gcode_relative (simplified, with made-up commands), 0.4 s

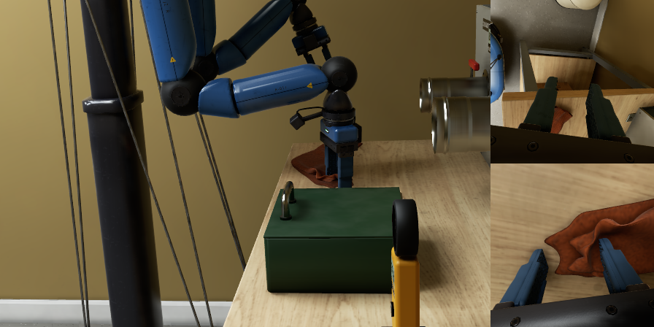R 420 -179 15, -3 7 -100, -38 92 8, 62. L 375 341 167, 35 0 -94, 94 0 35, 36. Base. Camera 469 -1682 453, -16 95 -25, 99 15 -6

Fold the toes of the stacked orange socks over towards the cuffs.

T1 G91 G1 X-0.4 Y0.1 Z0.2 A0.1 B-0.3 C0.0 S8.8
